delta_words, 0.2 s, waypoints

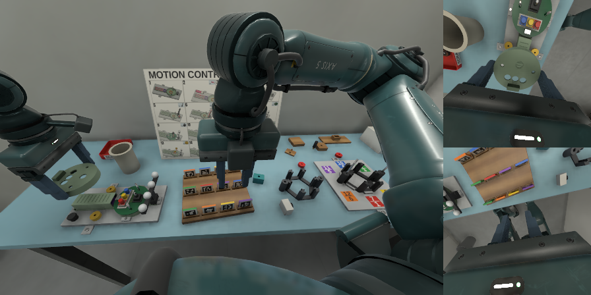R 23 234 182, 0 100 0, 100 0 5, 33. L -351 289 233, -1 100 0, 6 1 -100, 89. Base. Head -19 40. Camera 410, 0 64 76, 100 0 0

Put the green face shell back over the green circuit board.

R left 1 up 1 tipaway 1 cw 1 L right 55 up 1 near 2 tipright 1 close 3 B500500500 E502500
